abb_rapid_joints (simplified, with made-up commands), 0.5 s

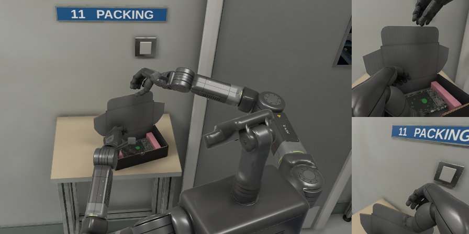R joints 96 20 -83 74 55 -44 72, 681 28 1111, 28 50 -82, 94 2 33, 21, tips 15 28 124, 21 64 126, 4 64 125, -12 65 122, -28 67 109. L joints 35 22 -26 94 40 -46 34, 609 80 924, 27 -64 -72, -94 -1 -34, 80, tips 15 1 124, 21 -94 125, 4 -94 125, -12 -94 122, -27 -93 108. Torso joints 285. Base. Camera -492 490 2008, 68 -38 -63, -42 -90 8
T_ROB_R: MoveAbsJ [95.8,20.0,-82.9,74.0,55.2,-43.9,71.5], v10, fine, tool0;
T_ROB_R: g_MoveTo 21.2;
T_ROB_R: Set_thumb [14.9,27.9,124.0];
T_ROB_R: Set_index [20.9,64.0,125.5];
T_ROB_R: Set_middle [4.1,64.1,125.5];
T_ROB_R: Set_ring [-12.4,64.6,121.7];
T_ROB_R: Set_little [-27.6,66.6,109.4];
T_ROB_L: MoveAbsJ [35.0,21.7,-25.6,94.2,40.4,-45.8,34.4], v10, fine, tool0;
T_ROB_L: g_MoveTo 79.8;
T_ROB_L: Set_thumb [15.5,0.6,124.4];
T_ROB_L: Set_index [21.1,-94.0,125.5];
T_ROB_L: Set_middle [3.8,-94.4,125.3];
T_ROB_L: Set_ring [-12.0,-94.2,121.8];
T_ROB_L: Set_little [-27.2,-92.5,107.9];
Set_torso [285.3];
Set_base [0.0,0.0,0.0];

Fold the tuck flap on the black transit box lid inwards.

T_ROB_R: MoveAbsJ [92.5,20.4,-83.1,75.0,50.9,-42.3,73.7], v60, fine, tool0;
T_ROB_R: g_MoveTo 5.9;
T_ROB_R: Set_thumb [15.0,34.4,124.1];
T_ROB_R: Set_index [20.9,53.5,125.6];
T_ROB_R: Set_middle [4.1,53.5,125.6];
T_ROB_R: Set_ring [-12.4,55.1,121.8];
T_ROB_R: Set_little [-27.7,56.0,109.4];
T_ROB_L: MoveAbsJ [34.8,21.8,-25.6,94.4,40.4,-45.7,34.4], v10, fine, tool0;
T_ROB_L: Set_thumb [15.4,1.2,124.3];
T_ROB_L: Set_index [21.0,-94.2,125.5];
T_ROB_L: Set_middle [4.1,-94.3,125.2];
T_ROB_L: Set_ring [-11.9,-93.5,121.8];
T_ROB_L: Set_little [-27.6,-95.5,106.9];
Set_base [0.0,0.1,0.0];
